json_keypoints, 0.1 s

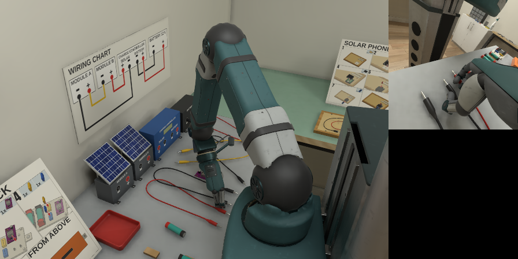R 200 -274 6, -27 -5 -96, -22 98 1, 14, tips 17 27 106, 17 67 108, 7 43 74. Base. Camera 110 553 811, 18 -82 -54, -98 -22 0
{"arm": {"points": [232.8, -268.0, 121.3, 204.1, -290.5, 5.7, 196.8, -257.8, 6.0], "thumb": [16.8, 26.7, 106.0], "index": [17.3, 67.3, 107.7], "middle": [6.5, 43.2, 74.2]}, "base": [0.0, 0.0, 0.000]}

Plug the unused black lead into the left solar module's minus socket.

{"arm": {"points": [232.7, -267.6, 113.7, 204.1, -290.8, -1.8, 196.6, -257.7, -1.6], "thumb": [16.9, 26.2, 106.4], "index": [17.0, 67.9, 107.9], "middle": [6.5, 43.8, 73.6]}}
